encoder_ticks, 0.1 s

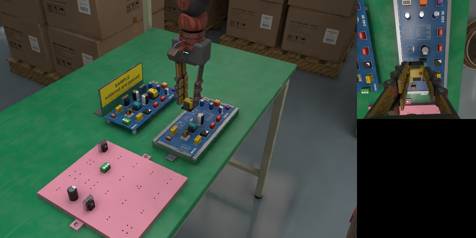R joints -4 31 25 77 1 46 83, 690 48 126, 0 1 -100, -98 -18 0, 30. Torso joints 246. Camera 169 679 659, 53 -60 -60, -74 -67 1
2004,2399,2336,2922,2058,2576,2993,30,246

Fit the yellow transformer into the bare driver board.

2052,2395,2344,2931,2051,2565,2949,27,246
